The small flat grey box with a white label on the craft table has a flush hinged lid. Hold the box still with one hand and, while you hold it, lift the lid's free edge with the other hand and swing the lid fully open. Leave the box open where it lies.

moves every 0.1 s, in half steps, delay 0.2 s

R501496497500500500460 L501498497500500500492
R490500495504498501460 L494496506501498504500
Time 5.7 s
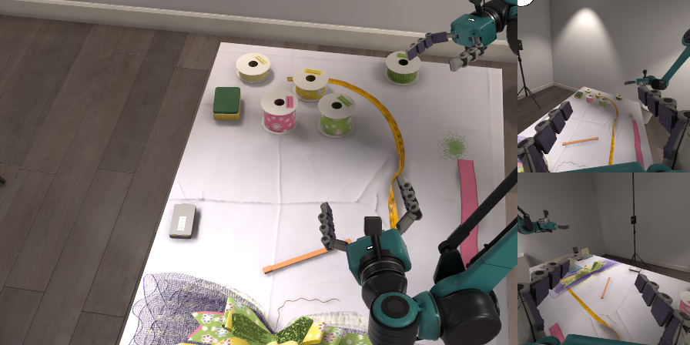C547 R581780583422507438444537574116e644696576 L536753469494507600592461508116e604676417

R472502492511496501460 L482494522505494509500
R444508488521494500460 L464490547509488516500
R418514486529492499460 L446486569513482521500
R394518483537490499460 L428484585514476525500
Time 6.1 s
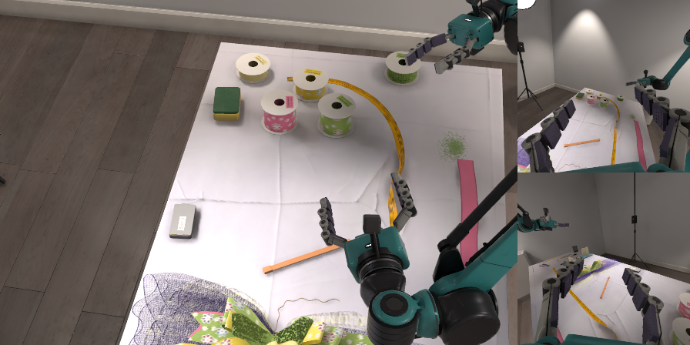C547 R578781582423510437442534575063e642696575 L534753472491505599593465510108e603677418

R378522479544488499460 L415482598517470526500
R370524478547486498473 L406482602517466526500
R365524477549486497500 L402484602517462526500
R364524475549486497500 L399490600515460522500
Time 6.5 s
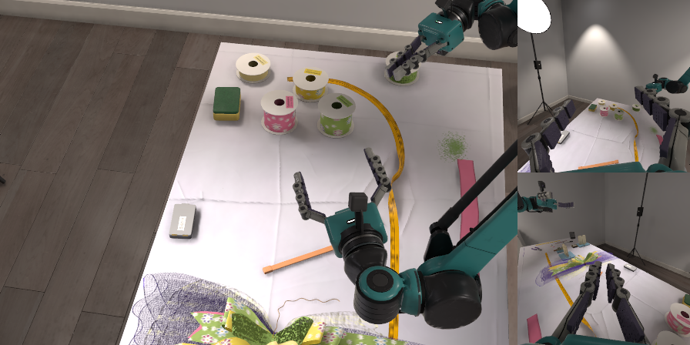C547 R563784580427522435438521576006e635694571 L523751484480497598595475518108e599679422

R364522475550486499500 L396496597514456519500
R364524475550486499500 L391506595510454513500
R363524478550486499500 L389516589507452508500
R363524478550488499500 L388528585503452503500
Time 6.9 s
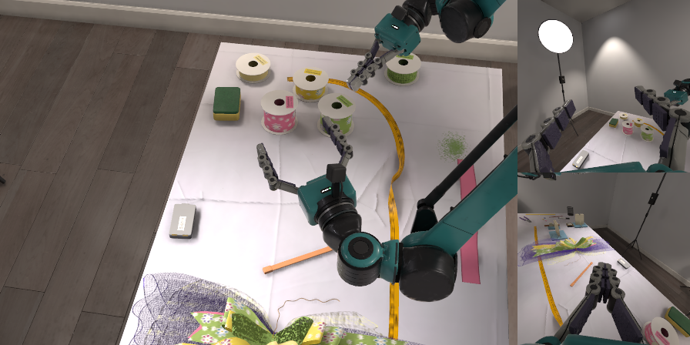C547 R541788577433540437432502573000e625692564 L507749501462485591592484536108e592684432

R363522478550488499500 L389538581500450500500
R363522478550488499500 L390552578496450495500
R363522478550486499500 L393564573493450492500
R363522478551486501500 L400578569490452487500
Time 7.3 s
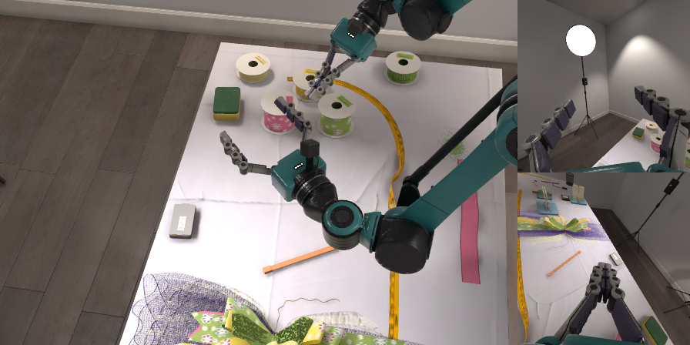C547 R517793574439558446426482565000e614693555 L487755517438482576578485560108e586693446

R363522478551486501500 L405588565484454482500
R366522479549486502500 L417596562481456479500
R370520480548486500500 L427598556480458477500
R370520480546488500500 L439602553477462474500
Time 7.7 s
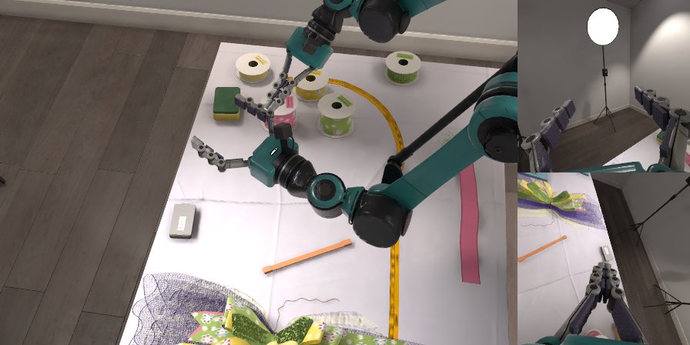C547 R498797571443570456421469553000e607697551 L473766526422490562563485576108e583700455

R368522480548488500500 L446606550477464472500
R366522479548488500500 L458614553473468468500
R364522480551486501500 L466618552471470467500
R370520480549486502500 L474614546471474467500
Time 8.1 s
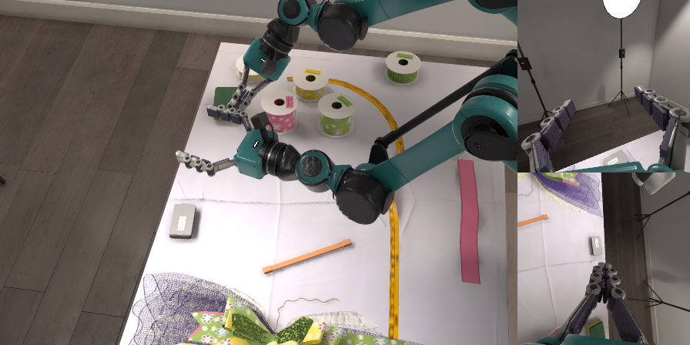C547 R477801569447580470417459538000e597704546 L462782535411507545544488589108e581709465

R381518481544488501500 L483604539473478468500
R400514483536490501500 L491586532477482474500
R424510486528494502500 L499564523483488478500
R451506490520496502500 L503542516487492485500
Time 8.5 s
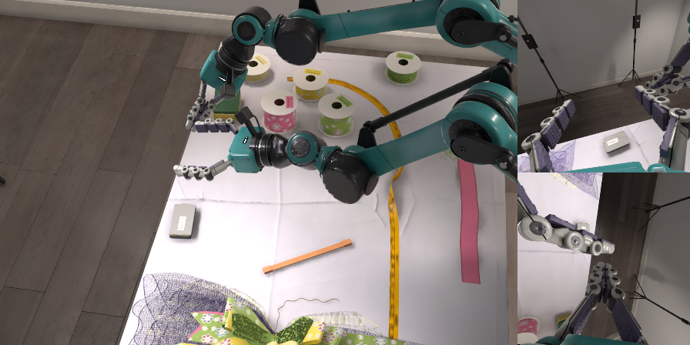C547 R455805566450586488414452518000e584721539 L457802543409530528529496596108e580722475

R474502496
hold
R497496499503500501500
hold
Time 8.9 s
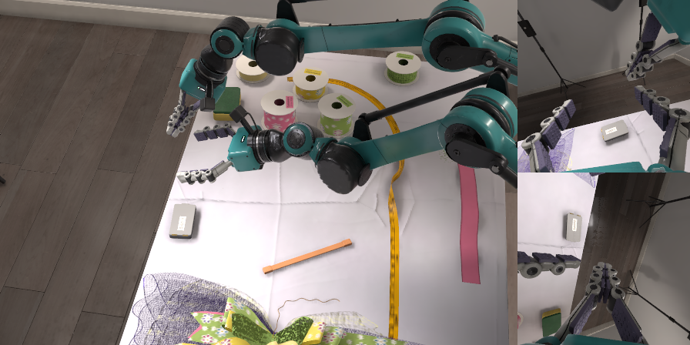C547 R448807565450586494414451512000e581729537 L457808545410537523525500597108e581726477

R501496497
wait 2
L501496497
R503492497 L501494496
L501492496
R503492497
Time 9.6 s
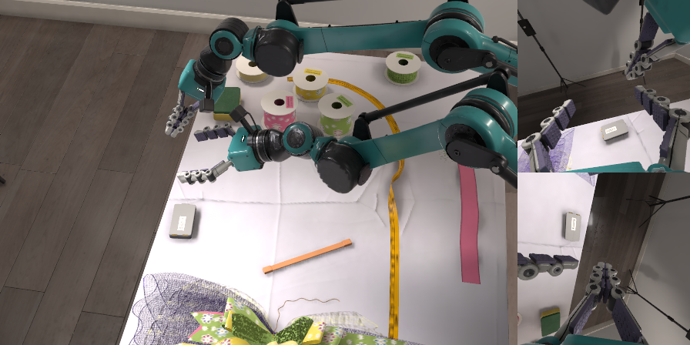C547 R448807565449586495414450512000e581729537 L457808545410537523525500597108e581726477

hold
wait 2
R503498497 L501500497
R503508497e496528501 L501508497e498520501
R503520497e496540501 L501522497e498534501
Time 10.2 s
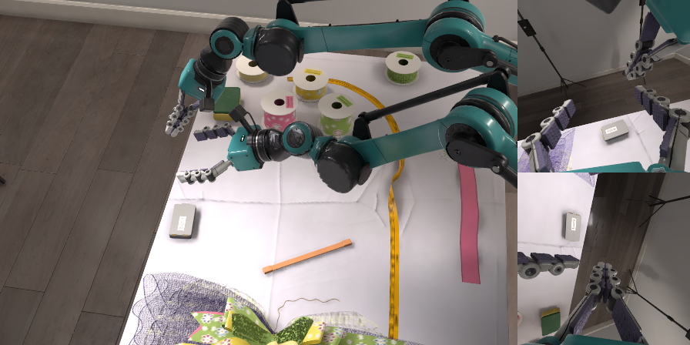C547 R448806565449586495414450512000e581728537 L457807545410537523525500597108e581726477

R501536497e496558501 L501536497e498548501
R501550497e494568502 L501550497e496560501
R501560497e494576502 L501560497e497570503
R501562497e494578502 L501562497e496572501
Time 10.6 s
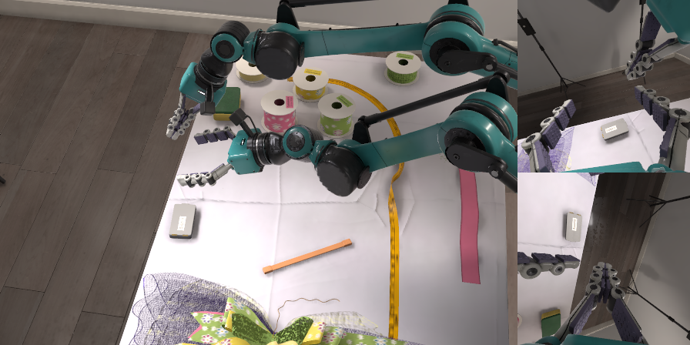C547 R449809565449586495414450512000e581731537 L457811545410537523525500597108e580729477

R501556497e494574502 L502556499e496568501
R501550497e496570501 L502548499e498560501
R503544497e496566501 L504544499e498558501
R503548497e496568501 L503548497e498560501
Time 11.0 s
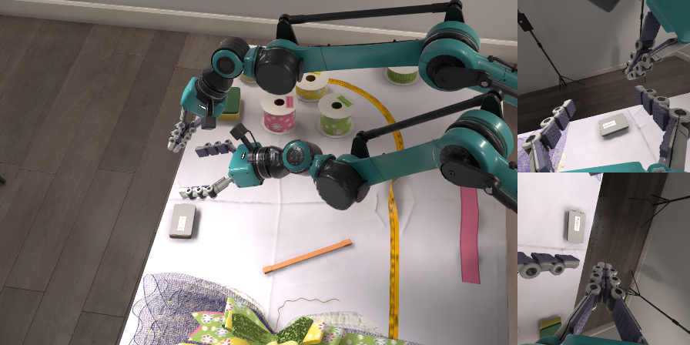C547 R448820565449586495414450512000e581742537 L457822545410537523525500597108e580740477

R503548497e496570501 L503550497e498562501
R502554499e496574501 L501554497e498566501
R502552499e496574501 L501552497e498564501
R502552499e496574501 L501552497e498566501
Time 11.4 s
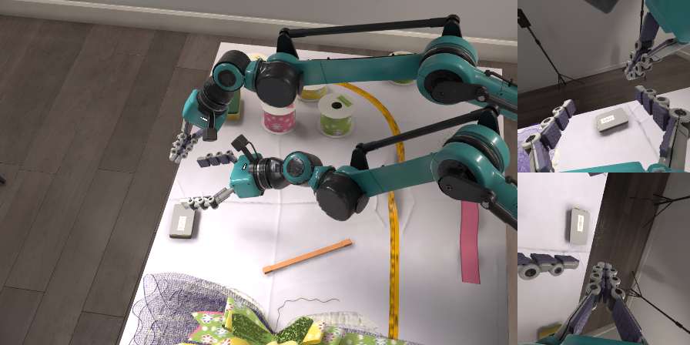C547 R449827565449586495414450512000e581749537 L457829545410537523525500597108e580746477

R501554497e496574501 L501554497e498568501
R503554497e496574501 L501554497e498566501
R501556497e496574501 L501556497e498568501
R501552497e496572501 L502554499e498566501
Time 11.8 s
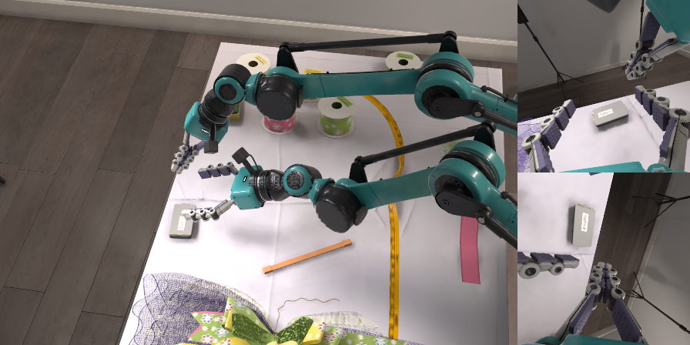C547 R448837565449586495414450512000e581760537 L457839545410537523525500597108e580758477

R501552497e496572501 L502552499e498564501
R501548497e496568501 L502548499e498562501
R503542497e498564501 L501542497e500556500
R503528497e498556501 L501530497e499544498
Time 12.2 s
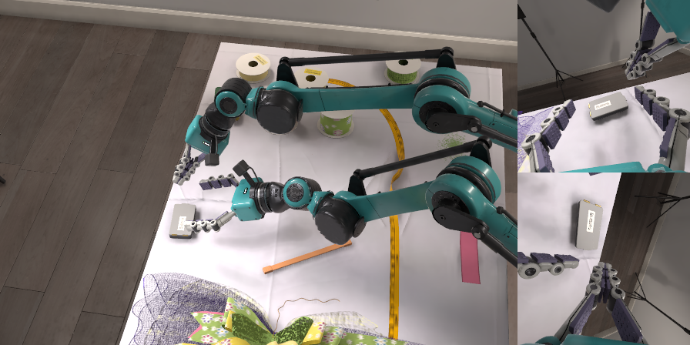C547 R448847565449586495414450512000e581769537 L457848545410537523525500597108e580767477

R504514499
hold
R502498499
hold
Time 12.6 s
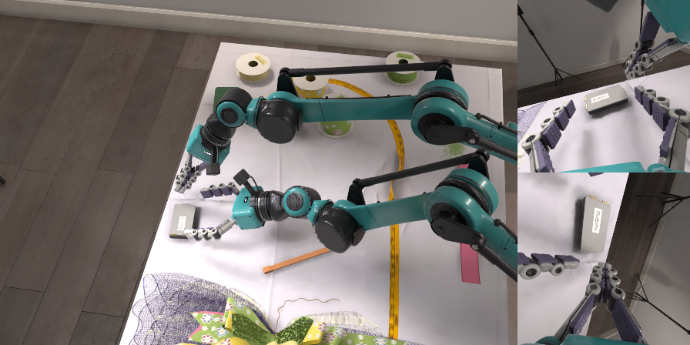C547 R449851565449586495414450512000e581774537 L457853545410537523525500597108e581771477

hold
R499510496 L492506502
R496520495 L483516507
R496530493 L478526509
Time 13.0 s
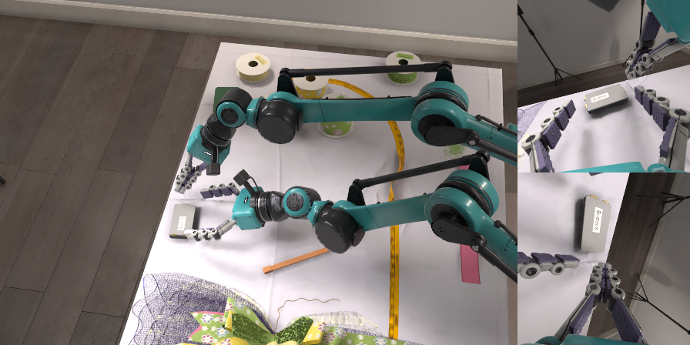C547 R449852565449586495414450512000e581774537 L457853545410537523525500597108e581771477

R496532493502500499500 L479532507
R498526494 L487526504
R500518494 L492518500500500500479
R501510496 L497510499
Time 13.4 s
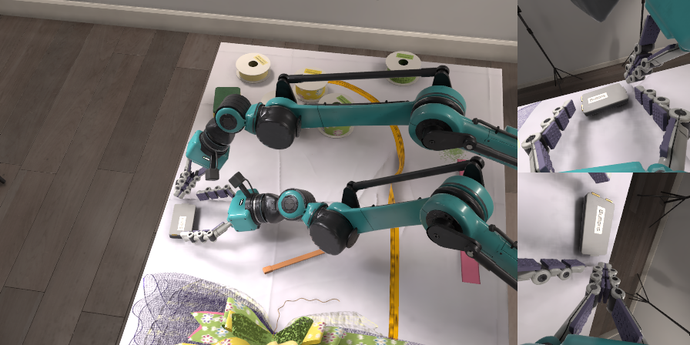C547 R448857564450586495414450512000e580778537 L454857546410537523525500597108e579778478

R502504493 L499504498
R502500493
R501500491 L502502499
R500498492
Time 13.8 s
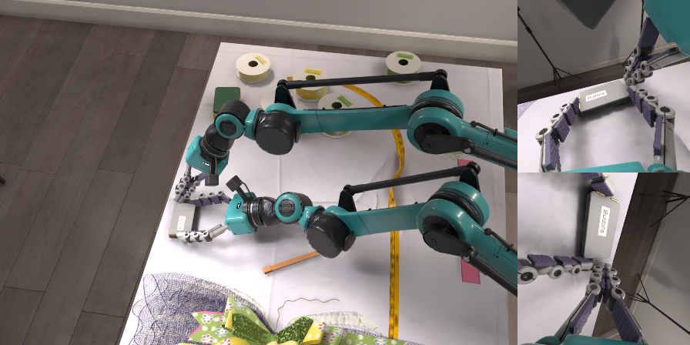C547 R448859564450586495414450512000e579779536 L453859547410537523525500597092e578780478

R499498490 L502504499
R500496487
R500496487
R501494489
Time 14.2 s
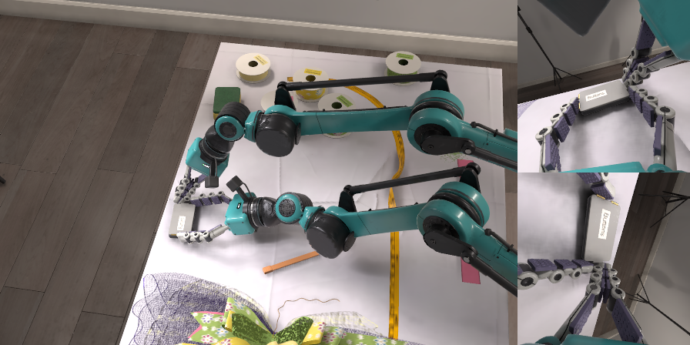C547 R447859562450586495414450512000e579779536 L453860547410537523525500597092e578780478

R500490494
R500486494498500501500
R500480494
R500474494496500501500
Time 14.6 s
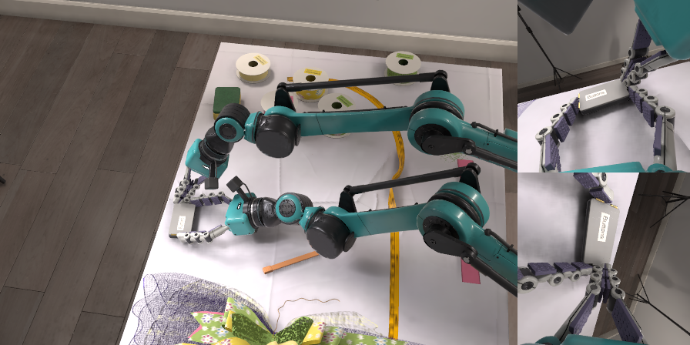C547 R447859562450586496414450512000e579778536 L453860547410537523525500597092e578780478

R501466491494498500500
R502458487490498501500
R505450482487500500500
R508442472483500499500
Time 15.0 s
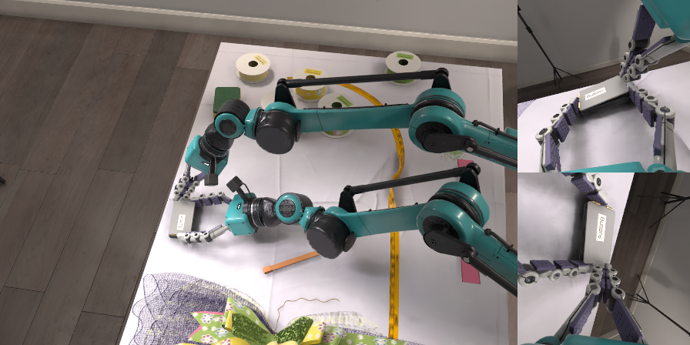C547 R447856561449586494414450513000e580777536 L453860547410537523525500597092e578780478

R511436461480500498500
R511438448479498498500
R511442436478498496500 L500500500
R508452426480498498500
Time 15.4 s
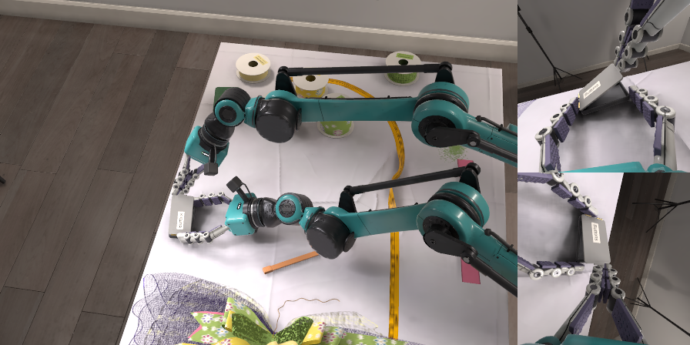C547 R448846558450585486414452517000e581772536 L453860547410537523525500597092e578780478

R504462419482498497500
R500472425489498497500 L499500498
R497482430492498496500
R497492436
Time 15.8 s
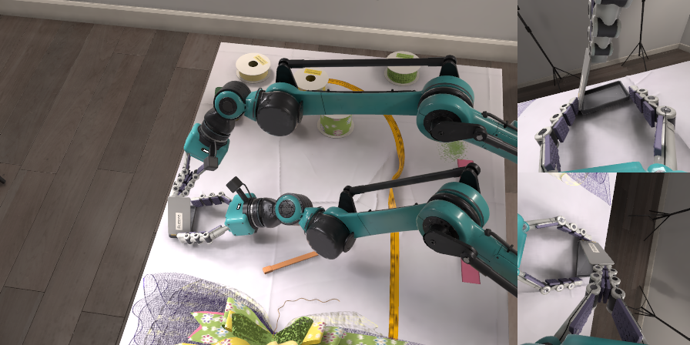C547 R449840547451584477413455521000e582768533 L453860547410537523525500597093e578780478

R496498440499498496500 L501500496497500499508
R499502448
R499504456
R501506462 L501498497
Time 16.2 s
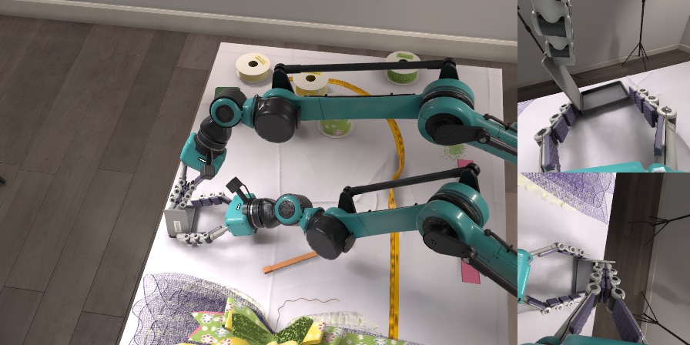C547 R448838537453585475412457521000e582767530 L453860546410537523525499597094e578780478

R501506468499500498500 L501498497498500501500
R501504475 L501498497
R500504479
hold
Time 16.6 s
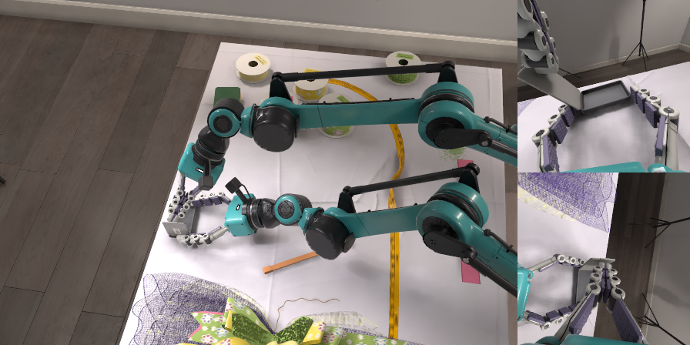C547 R448840532454585475412458521000e581767527 L453860546410538523524499597097e578780478

hold
hold
L502496499496502501519
hold
hold
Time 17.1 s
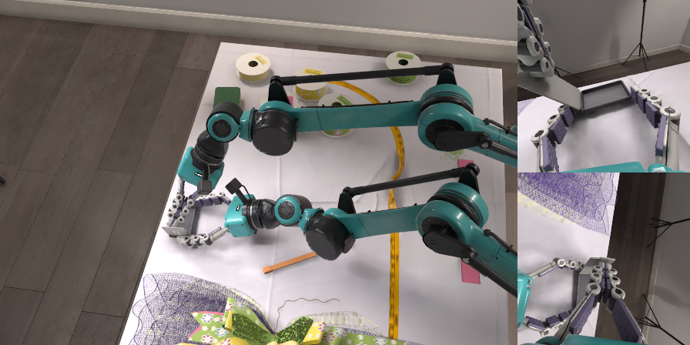C547 R448840531454585475412458521000e581767527 L453860546410537523524498597097e578780478

hold
L501494497497500499500
hold
hold
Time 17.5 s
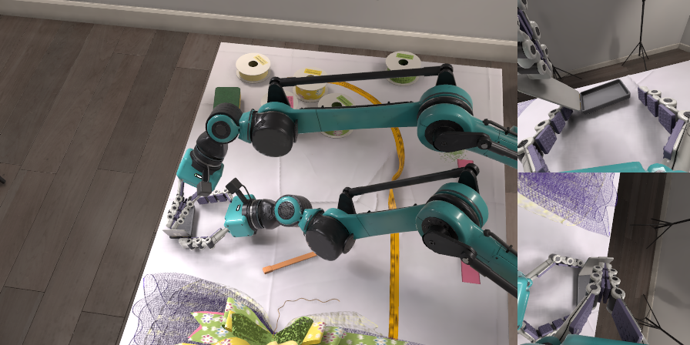C547 R448841530454585475411459521000e581767527 L453860546410537523525500597116e578780478

L501496496
R502494499 L503496495
R503488510504500499500 L514494491
R505480524506500498500 L530494489
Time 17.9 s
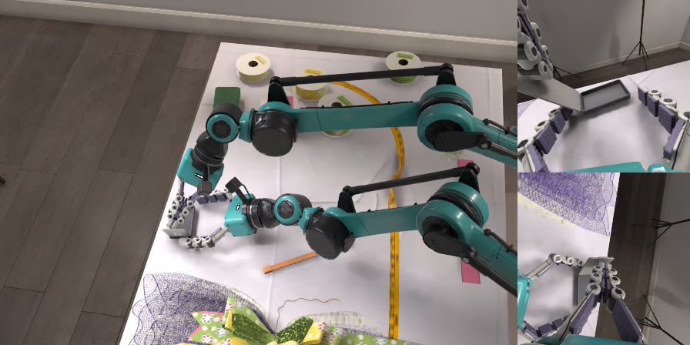C547 R448841530454585475411459521000e581767527 L453860546410538523525500597116e578780478

R511468541510500499500 L556488485
R515460556514498498540 L576484481
R521450567518498497540 L591472476
R525446574520500496540 L597460474
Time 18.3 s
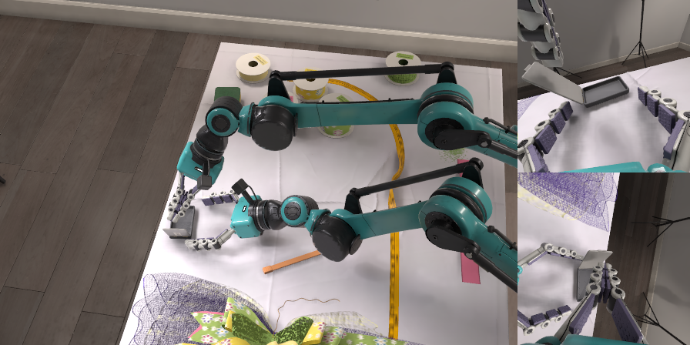C547 R448838534455586477411459520000e581767528 L458860544410538523525500597116e579777478

R530442577522500495540 L594444473
R532442576522500495540 L588432475
R532446570520500496540 L575426479
R530450562516500497540 L562428483
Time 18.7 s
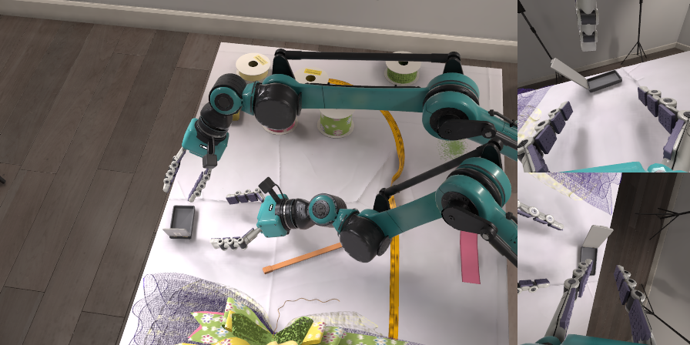C547 R453829547457590487410459514056e584762530 L474852540410538523525500597116e586761477

R523462547514500498536 L545440488
R519470534510500499500 L531454490
L517470493
R507490508
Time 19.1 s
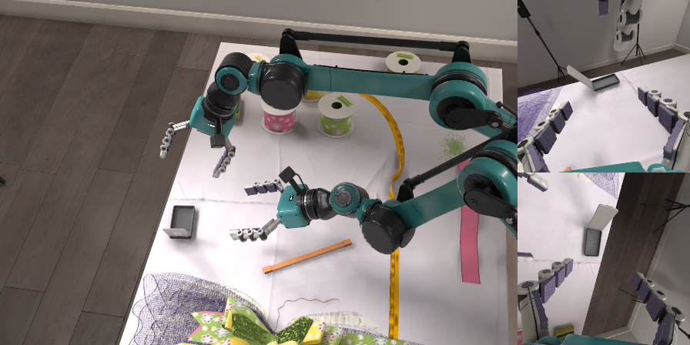C547 R457823556459591494409460511116e587758532 L482843538411538523525500597116e592750474

hold
hold
hold
hold
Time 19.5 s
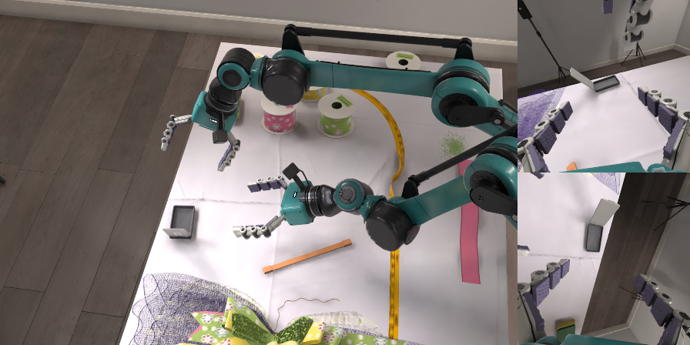C547 R457822557459591495409460511116e587757532 L483841538410538523525500597116e593749474

hold
hold
hold
hold
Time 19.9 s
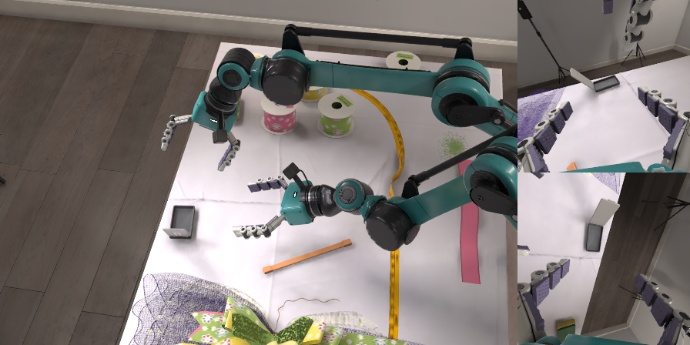C547 R457822557459591495409460511116e587757532 L483841538410538523525500597116e593749474

hold
hold
hold
hold
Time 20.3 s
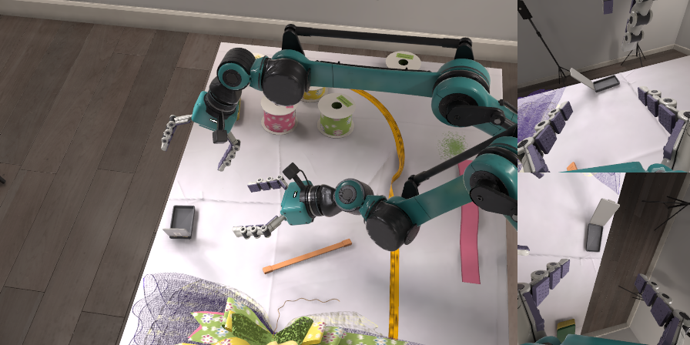C547 R457822557459591495409460511116e587757532 L483841538410538523525500597116e593749474

done
